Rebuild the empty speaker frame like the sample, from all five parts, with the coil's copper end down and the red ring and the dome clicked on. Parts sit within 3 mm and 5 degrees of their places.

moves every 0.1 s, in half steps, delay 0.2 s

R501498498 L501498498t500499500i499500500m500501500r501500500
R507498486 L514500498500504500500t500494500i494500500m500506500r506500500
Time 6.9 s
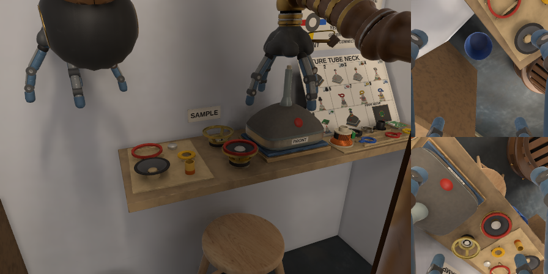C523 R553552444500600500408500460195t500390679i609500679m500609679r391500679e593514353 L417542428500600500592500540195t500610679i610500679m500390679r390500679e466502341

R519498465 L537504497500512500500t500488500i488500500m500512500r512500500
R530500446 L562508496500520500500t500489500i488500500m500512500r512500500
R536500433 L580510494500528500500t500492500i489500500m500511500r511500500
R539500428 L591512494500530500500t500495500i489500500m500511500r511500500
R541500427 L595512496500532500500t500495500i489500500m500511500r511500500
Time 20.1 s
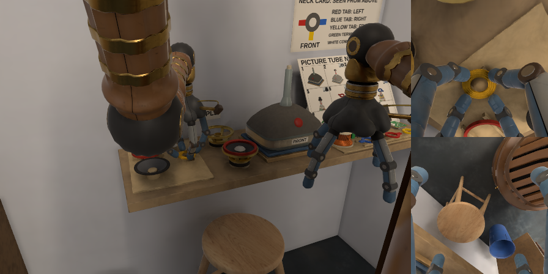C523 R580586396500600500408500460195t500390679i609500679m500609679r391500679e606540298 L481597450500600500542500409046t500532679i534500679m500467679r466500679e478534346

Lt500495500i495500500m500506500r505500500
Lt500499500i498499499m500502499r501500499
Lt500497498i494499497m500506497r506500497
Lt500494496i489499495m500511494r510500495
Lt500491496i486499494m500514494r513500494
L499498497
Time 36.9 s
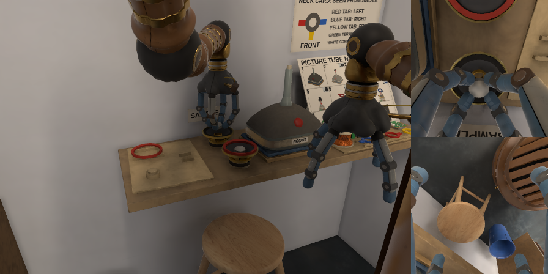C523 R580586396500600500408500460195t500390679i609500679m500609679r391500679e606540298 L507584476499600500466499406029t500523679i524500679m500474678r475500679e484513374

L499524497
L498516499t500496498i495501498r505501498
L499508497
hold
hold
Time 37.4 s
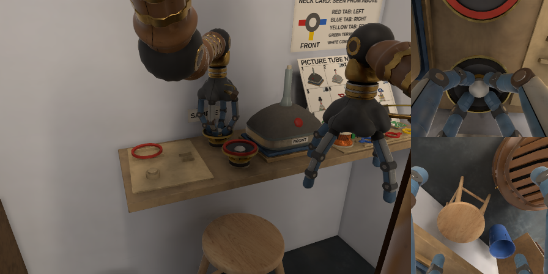C523 R580586396500600500408500460195t500390679i609500679m500609679r391500679e606540298 L507590476499600499466499406029t500523679i524500679m500474678r475500679e485513374

hold
L497500496t500498499i497500499m500502499r503501499
Lt500501500i499500500m500501500r501500500
Li501500500m500499500r499500500
Lt500502500i502500500m500498500r498500500
L499496497t500502500i503500500m500497500r497500500
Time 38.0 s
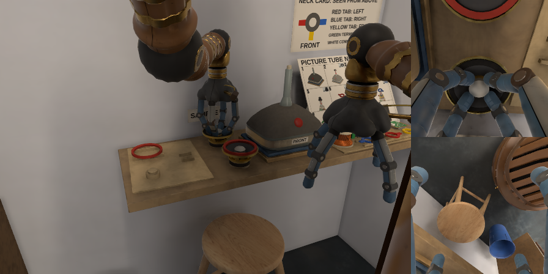C523 R580586396500600500408500460195t500390679i609500679m500609679r391500679e606540298 L507590476500600500466499406030t500523679i524500679m500474678r475500679e485513374

L499490497t500503500i503500500m500496500r496500500
L499478497t500504500i504500500m500496500r496500500
L499472497t500504500m500498500r498500500
L499480497m500501500
Lt500501500
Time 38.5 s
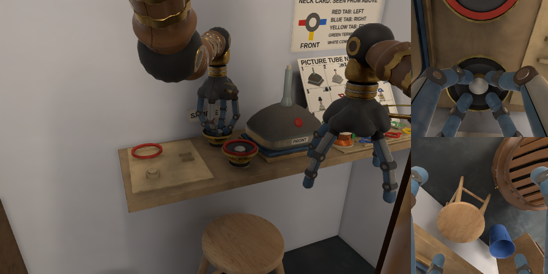C523 R580586396500600500408500460195t500390679i609500679m500609679r391500679e606540298 L507588476500600500466500406038t500527679i528500679m500470678r471500679e484513374

hold
hold
L499502497t500497500i496500500m500502501r503500500
L500508500t500491500i491500500m500507501r509500500
L500510500t500488500i487500500m500512500r513500500
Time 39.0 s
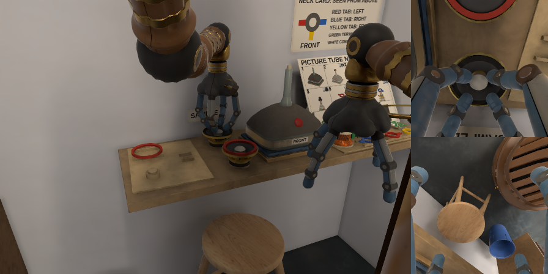C523 R580586396500600500408500460195t500390679i609500679m500609679r391500679e606540298 L507586476500600500466499406039t500529679i529500679m500470678r470500679e484513374

L499508497t500495499i493500499m500512499r508500499
L499508497t500495500i494500499m500507499r507500499
L499510497t500498499i495500498m500503498r504500498
L499512497t500494498i491500496m500506496r508500496
L499514497t500495497
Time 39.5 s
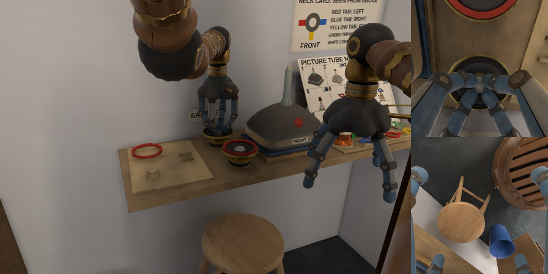C523 R580586396500600500408500460195t500390679i609500679m500609679r391500679e606540298 L508588476500600500466500406017t500519679i518500679m500482679r482500679e485513374

L498514495
Li491499495
L498506495
L498500495
hold
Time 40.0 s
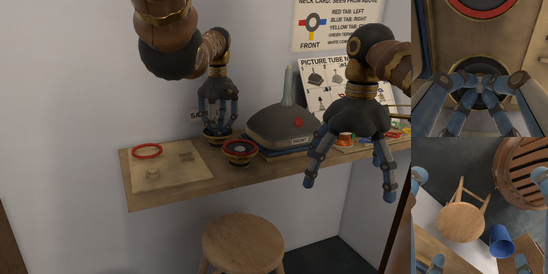C523 R580586396500600500408500460195t500390679i609500679m500609679r391500679e606540298 L508589476500600500466500406016t500518678i518500679m500482678r482500679e485513375

hold
L492478494t500497499i493500497m500505498r506500497
L480458491500502500500t500499499i498500499m500502499r502500499
L450460483t500503501i502499500m500498500r498500500
L423478475500504500500t500509502i511500502m500490502r490500502
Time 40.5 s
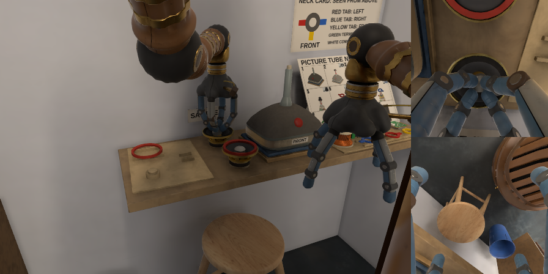C523 R580586396500600500408500460195t500390679i609500679m500609679r391500679e606540298 L506586476500600500465500406011t500515677i515500678m500484677r485500677e484513374

L407490472t500514501i514500501m500485501r486500501
L404496470498504499500t500517500i517500500m500482501r483500500e448518473
L404500470498504499500t500517500i518500500m500482500r482500500
L402500469500504500500t500517500i519500500m500481500r481500500
L404498470499504502500t500517501i518500501m500481501r481500501
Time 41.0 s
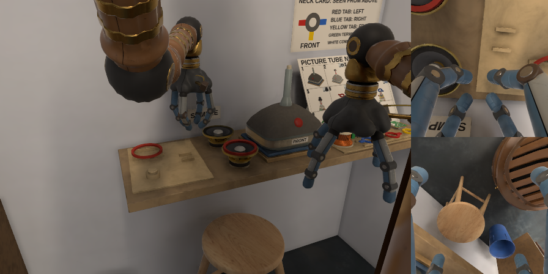C523 R580586396500600500408500460195t500390679i609500679m500609679r391500679e606540298 L484581469500600500462500407046t500533678i531500678m500467678r469500678e473520366

L404500468499504502500t500517500i518500500m500481500r481500500
L405500471500504500500t500515500i516500500m500484500r484500500
L409504473500504500500i511500500m500490500
L431520478t500505500
L456534486499502502500
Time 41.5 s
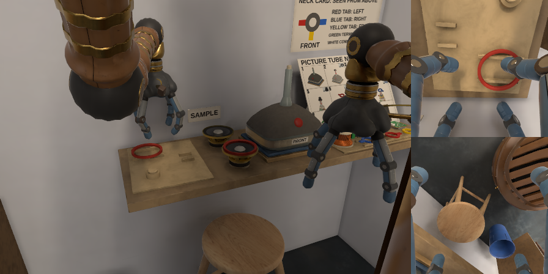C523 R580586396500600500408500460195t500390679i609500679m500609679r391500679e606540298 L457581461501600501458501409100t500559679i558500679m500440679r441500679e462524358

L479538492
L495534496
L502518496
L501504498
hold
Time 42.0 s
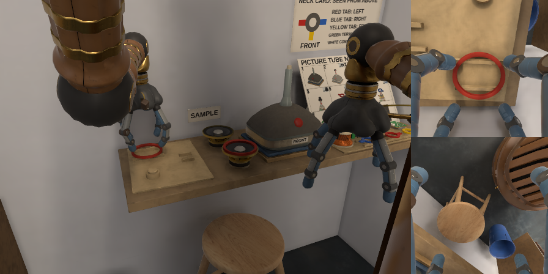C523 R580586396500600500408500460195t500390679i609500679m500609679r391500679e606540298 L448591458500600500457500410105t500562679i562500679m500438679r438500679e459525355

hold
L501508498t500497500i497500500m500503500r503500500
L501518498t500495500i495500500m500505500r505500500
L501522498t500495500i495500500
L501518498t500495500i495500500m500505500r505500500
L501510498t500495500i495500500m500505500r505500500
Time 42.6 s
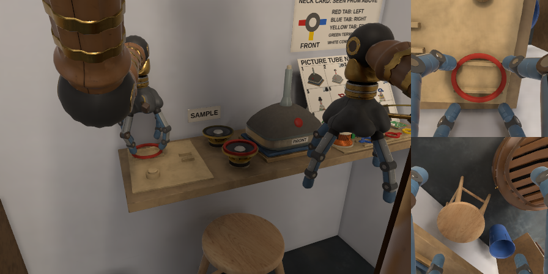C523 R580586396500600500408500460195t500390679i609500679m500609679r391500679e606540298 L448592458500600500457500410102t500561679i561500679m500439679r440500679e459526354

L501506498t500495500i495500500m500505500r505500500
Lt500495500i495500500m500505500r505500500
Lt500495500i495500500m500505500r505500500
Lt500495500i494500500m500505500r505500500
Lt500494500i494500500m500505500r505500500
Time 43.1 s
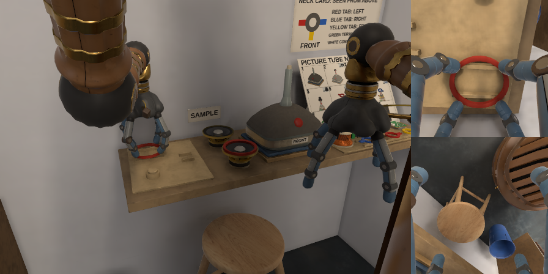C523 R580586396500600500408500460195t500390679i609500679m500609679r391500679e606540298 L449596458500600500457500410086t500552679i554500679m500446679r447500679e459526355

Lt500495500i494500500m500501500r501500500
Lt500499500i493500500
Lt500497499i496500499m500504499r503500499
Lt500494498i492500497m500508498r508500498
L501500498t500491497i487500496m500513496r513500496
L502488496t500490497i485500496m500515496r515500496
L502472496
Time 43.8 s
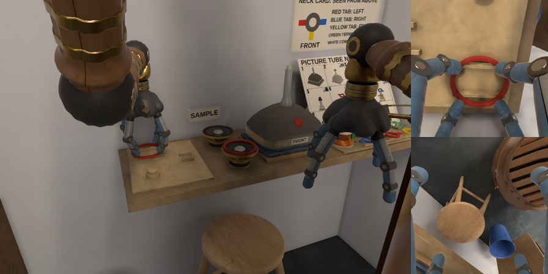C523 R580586396500600500408500460195t500390679i609500679m500609679r391500679e606541298 L449596458500600500457500410079t500547679i551500679m500449679r449500679e459525355

L503448499
L512434503
L541442511
L575460520
L595478527
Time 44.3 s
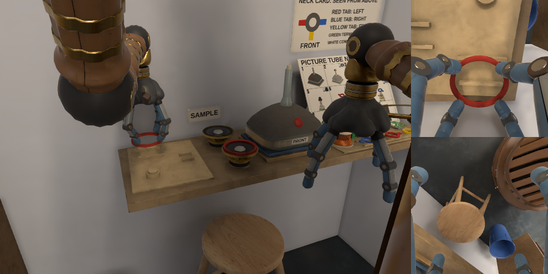C523 R580586396500600500408500460195t500390679i609500679m500609679r391500679e606540298 L451584459500600501457501410079t500547679i551500680m500449679r449500679e459525355

L604490529
L606498528
L604498527
L604498527
L602498528
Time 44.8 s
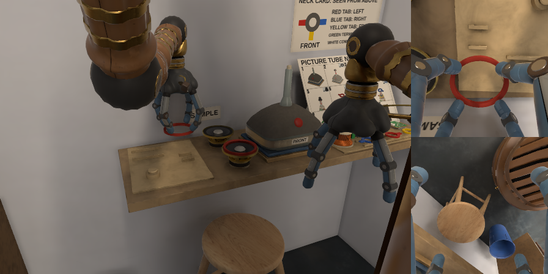C523 R580586396500600500408500460195t500390679i609500679m500609679r391500679e606540298 L478580467499600500457499410079t500547679i551500680m500449679r449500679e468522363

L597498528
L588500524
L562510514
L534516507
L513512501
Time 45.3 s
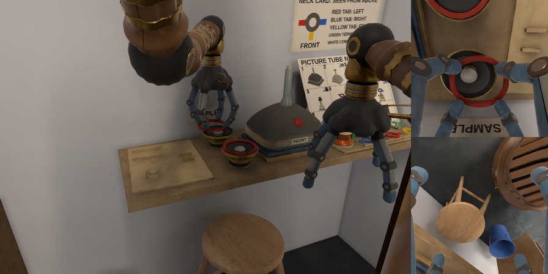C523 R580586396500600500408500460195t500390679i609500679m500609679r391500679e606540298 L505581475499600500457499410079t500547679i551500680m500449679r449500679e481514373

hold
hold
hold
L501504498
L501508498
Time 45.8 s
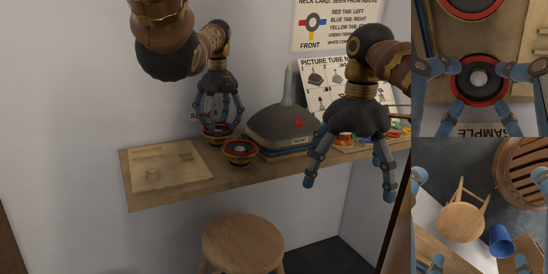C523 R580586396500600500408500460195t500390679i609500679m500609679r391500679e606540298 L507583476500600500457500410079t500547679i551500680m500449679r449500679e483513374

L499506497
L497504496
L497506496
L499506497
L499508497
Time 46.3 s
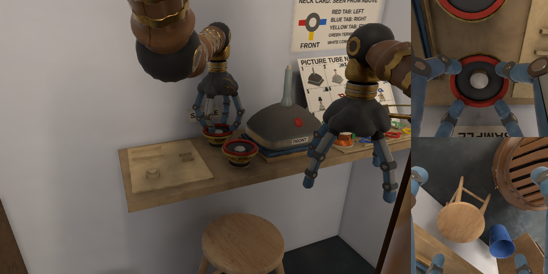C523 R580586396500600500408500460195t500390679i609500679m500609679r391500679e606540298 L508585476500600500457500410079t500547679i551500680m500449679r449500679e484513374

L499512497
L499518497
L499520497
L499520497
hold
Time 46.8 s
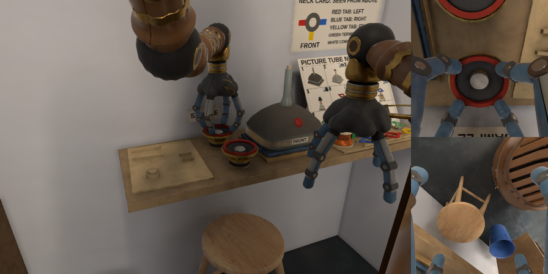C523 R580586395500600500408500460195t500390679i609500679m500609679r391500679e606540298 L508586476500600500457500410079t500548679i551501680m501449679r449500679e484512375

L497512496
L498504495
L498502495
hold
hold
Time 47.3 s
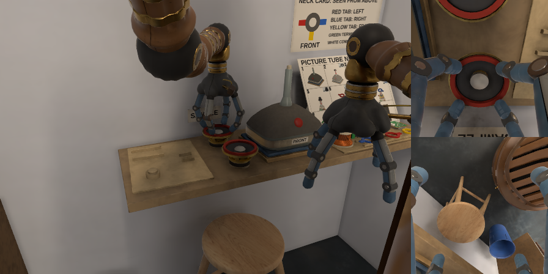C523 R580586396500600500408500460195t500390679i609500679m500609679r391500679e606541298 L508586476500600500457500410079t500548679i551501680m501449679r449500679e484513375

L499502497t500492497i487499496m499512496r512500496
L499500497t500502498i498499498m500502498r502500498
L499498497t500513499i509499499m500490499r490500499
L499492497t500517500i514499500m500486500r486500500
L499476497m500487501
L500458496i507500500
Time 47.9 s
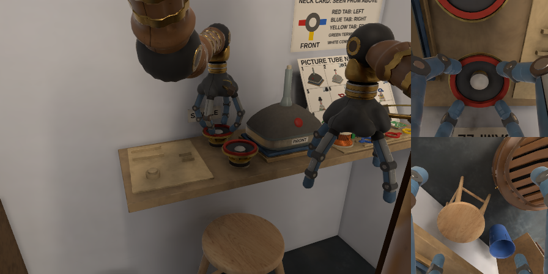C523 R580586396500600500408500460195t500390679i609500679m500609679r391500679e606541298 L508586476500600500457500410084t500552678i552500678m500448678r448500678e484513374

L502440492
L503432484e487498500
L509438467
L513450453
L514466456
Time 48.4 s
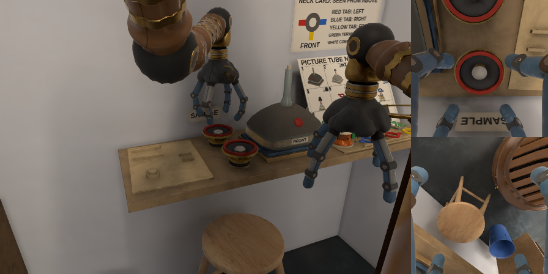C523 R580586396500600500408500460195t500390679i609500679m500609679r391500679e606540298 L508574475500600501457501410110t500565679i565500679m500435679r435500679e482514374

L510480465
L505492480
L501496494
hold
hold
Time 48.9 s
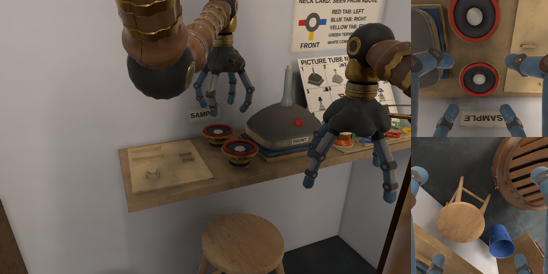C523 R580586396500600500408500460195t500390679i609500679m500609679r391500679e606540298 L511565465500600501457501410110t500565679i565500679m500435679r435500679e481519368

hold
hold
hold
hold
hold
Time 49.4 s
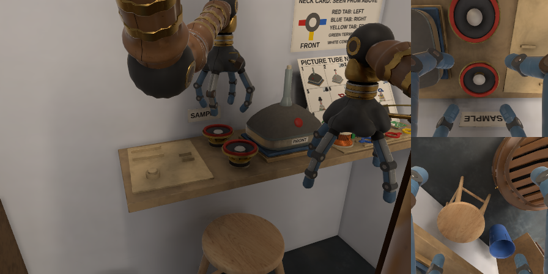C523 R580586396500600500408500460195t500390679i609500679m500609679r391500679e606540298 L511565465500600500457500410110t500565679i565500679m500435679r435500679e481519368

hold
hold
hold
hold
hold
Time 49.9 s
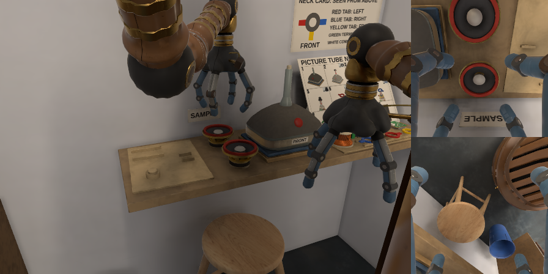C523 R580586396500600500408500460195t500390679i609500679m500609679r391500679e606540298 L511565465500600500457500410110t500565679i565500679m500435679r435500679e481519368

done
